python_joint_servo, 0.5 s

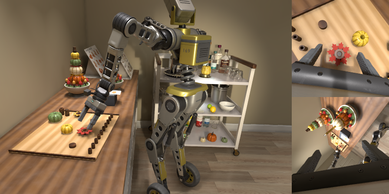R joints 86 25 -56 53 -66 96 -133, 557 -97 395, -12 75 -65, -26 -65 -71, 110. L joints 41 115 -115 109 9 -34 148, 70 660 65, 6 58 -81, 99 -10 0, 93. Torso joints 438. Base. Camera -742 1089 520, 66 -67 -34, -71 -71 4
right.servo_j([1.504, 0.441, -0.971, 0.920, -1.145, 1.677, -2.327])
right.gripper.move(0.110)
left.servo_j([0.719, 2.000, -2.002, 1.898, 0.166, -0.597, 2.591])
left.gripper.move(0.093)
torso.move(0.438)
base.move(0.000, 0.000, 0.000)

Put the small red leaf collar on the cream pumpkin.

right.servo_j([1.504, 0.442, -0.971, 0.921, -1.145, 1.677, -2.326])
left.servo_j([0.778, 1.892, -2.105, 1.815, 0.098, -0.612, 2.691])
